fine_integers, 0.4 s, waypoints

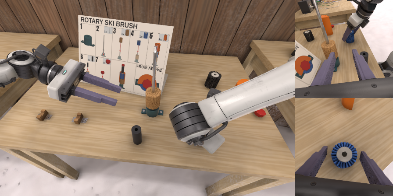R 400 -156 42, 40 -40 -83, -71 -71 0, 86. L 436 142 158, -1 -93 -37, -100 1 0, 45. Camera 148 8 487, 66 7 -75, 11 -99 0
40038,-15638,4162,25935,-10733,7946,8577,43602,14216,15767,14814,-14884,9979,4464

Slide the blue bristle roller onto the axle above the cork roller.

40096,-15644,4123,25941,-10742,7952,4577,43603,14214,15769,14820,-14885,9962,4464
